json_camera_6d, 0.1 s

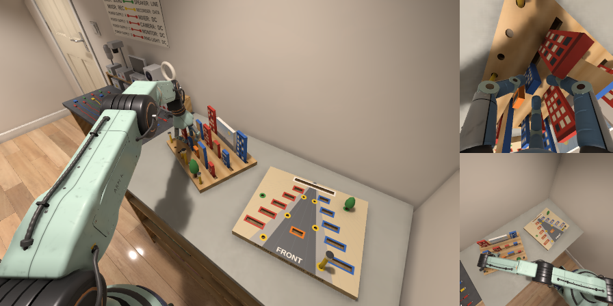R -184 -73 982, 18 66 73, 82 -51 25, 40, tips 0 -28 147, 24 14 147, -24 14 147. Base. Camera 683, -3 -74 -67
{"arm": {"position": [-0.184, -0.073, 0.982], "rotation": [-0.539, -0.554, 0.634, 0.822, -0.509, 0.254], "gripper": 0.040, "thumb": [0.000, -0.028, 0.147], "index": [0.024, 0.014, 0.147], "middle": [-0.024, 0.014, 0.147]}, "base": [0.000, 0.000, 0.000]}

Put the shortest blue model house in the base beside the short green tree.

{"arm": {"position": [-0.183, -0.067, 0.988], "rotation": [-0.540, -0.555, 0.633, 0.822, -0.510, 0.253], "gripper": 0.040, "thumb": [0.000, -0.028, 0.147], "index": [0.024, 0.013, 0.146], "middle": [-0.024, 0.014, 0.147]}, "base": [0.000, 0.000, 0.000]}
